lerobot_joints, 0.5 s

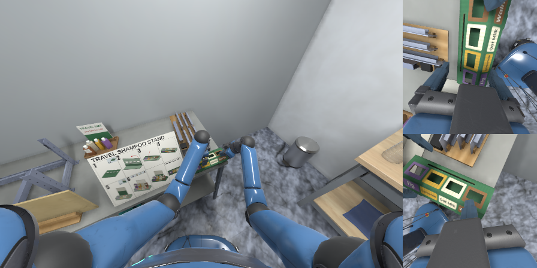R joints 1 18 90 28 -91 -56, 602 -124 880, 27 46 -85, 86 -51 0, 0. L joints -26 25 89 -6 -105 -46, 567 6 905, 18 2 -98, -92 -35 -18, 94. Torso joints 676. Base. Camera 110 1 1601, 68 1 -74, 1 -100 0
{"right_j1.pos": 1.3, "right_j2.pos": 18.1, "right_j3.pos": 89.8, "right_j4.pos": 27.7, "right_j5.pos": -90.6, "right_j6.pos": -55.8, "right_grip.pos": 0, "left_j1.pos": -25.5, "left_j2.pos": 25.4, "left_j3.pos": 88.7, "left_j4.pos": -5.6, "left_j5.pos": -104.9, "left_j6.pos": -45.7, "left_grip.pos": 100, "t1.pos": 675.8, "forward.pos": 0.0, "left.pos": 0.0, "turn_left.pos": 0.0}

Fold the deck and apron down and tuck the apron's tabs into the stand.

{"right_j1.pos": 1.8, "right_j2.pos": 16.7, "right_j3.pos": 89.6, "right_j4.pos": 27.8, "right_j5.pos": -89.4, "right_j6.pos": -57.0, "right_grip.pos": 0, "left_j1.pos": -20.2, "left_j2.pos": 34.9, "left_j3.pos": 70.6, "left_j4.pos": 5.0, "left_j5.pos": -110.0, "left_j6.pos": -43.7, "left_grip.pos": 100, "t1.pos": 675.8, "forward.pos": 0.1, "left.pos": -0.1, "turn_left.pos": 0.0}
